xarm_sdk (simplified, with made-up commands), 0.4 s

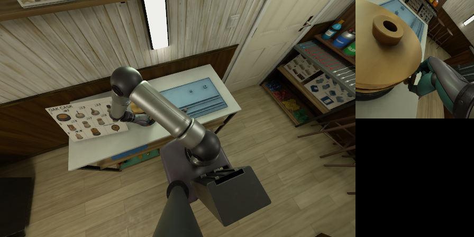R 415 235 114, -2 0 -100, -13 -99 0, 17, tips 15 24 124, 15 67 126, 6 45 63, -10 43 56, -22 42 51. Base. Camera 0 135 918, 41 -15 -90, -35 -94 0
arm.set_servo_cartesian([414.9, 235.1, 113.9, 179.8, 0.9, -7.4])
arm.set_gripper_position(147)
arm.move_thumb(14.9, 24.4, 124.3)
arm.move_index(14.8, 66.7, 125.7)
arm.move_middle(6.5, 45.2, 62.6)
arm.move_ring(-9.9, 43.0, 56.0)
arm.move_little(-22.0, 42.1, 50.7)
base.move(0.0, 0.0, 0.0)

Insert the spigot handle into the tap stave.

arm.set_servo_cartesian([415.3, 233.5, 110.2, 179.6, 1.0, -7.2])
arm.set_gripper_position(14)
arm.move_thumb(16.1, 34.0, 122.3)
arm.move_index(16.2, 57.3, 123.5)
arm.move_middle(6.5, 44.6, 62.3)
arm.move_ring(-10.0, 42.9, 55.9)
arm.move_little(-21.7, 42.1, 50.6)
